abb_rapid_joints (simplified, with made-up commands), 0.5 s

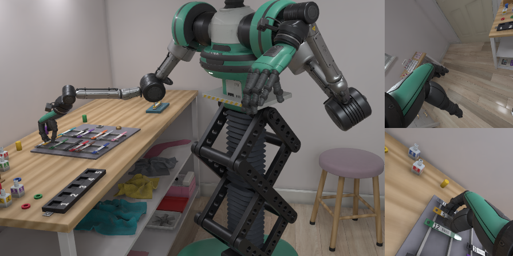R joints 24 26 13 69 -6 -65 42, 524 -568 39, 2 -3 -100, 53 -85 4, 9, tips 15 34 124, 25 58 126, 6 58 126, -10 40 61, -21 39 56. L joints -4 44 50 138 65 -109 9, 322 404 333, 0 0 -100, -100 0 0, 96, tips 15 12 123, 21 -106 124, 4 -106 125, -13 -107 122, -28 -104 102. Torso joints 298. Base. Camera 1012 1027 576, -58 -75 -31, -79 62 -4
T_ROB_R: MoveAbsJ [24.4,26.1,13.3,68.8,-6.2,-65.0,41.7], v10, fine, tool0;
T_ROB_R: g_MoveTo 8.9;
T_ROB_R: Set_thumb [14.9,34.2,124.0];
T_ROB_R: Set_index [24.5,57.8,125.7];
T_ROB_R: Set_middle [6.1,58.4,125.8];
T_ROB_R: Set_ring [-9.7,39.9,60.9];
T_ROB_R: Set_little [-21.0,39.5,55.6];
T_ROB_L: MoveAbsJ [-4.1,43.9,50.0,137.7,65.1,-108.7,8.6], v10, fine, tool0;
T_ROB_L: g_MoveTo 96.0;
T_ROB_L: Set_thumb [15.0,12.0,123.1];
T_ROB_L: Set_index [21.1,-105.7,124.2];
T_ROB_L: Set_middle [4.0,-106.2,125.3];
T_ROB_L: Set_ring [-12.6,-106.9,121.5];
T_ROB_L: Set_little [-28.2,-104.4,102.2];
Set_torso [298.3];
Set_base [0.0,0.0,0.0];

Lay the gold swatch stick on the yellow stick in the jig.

T_ROB_R: MoveAbsJ [8.9,29.3,24.9,91.5,2.7,-75.7,35.2], v300, fine, tool0;
T_ROB_R: g_MoveTo 0.0;
T_ROB_R: Set_thumb [16.9,51.5,117.6];
T_ROB_R: Set_index [22.6,48.7,122.6];
T_ROB_R: Set_middle [5.6,50.0,122.3];
T_ROB_R: Set_ring [-9.7,40.9,57.5];
T_ROB_R: Set_little [-21.2,40.6,52.7];
Set_base [0.2,0.0,0.0];
